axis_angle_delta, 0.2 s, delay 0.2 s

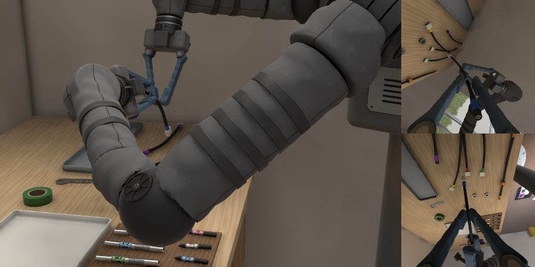R 602 11 965, -14 39 -91, -93 -36 -1, 5. L 577 88 1002, 33 -91 -24, 40 -10 91, 20. Camera -199 946 1295, 56 -76 -32, -81 -59 -1

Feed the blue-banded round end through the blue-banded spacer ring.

right position: -0.5 1.1 0.4; rotation: 0.86 0.48 0.17 0.2; gripper: 0.0
left position: 0.0 -0.1 0.0; gripper: 6.1
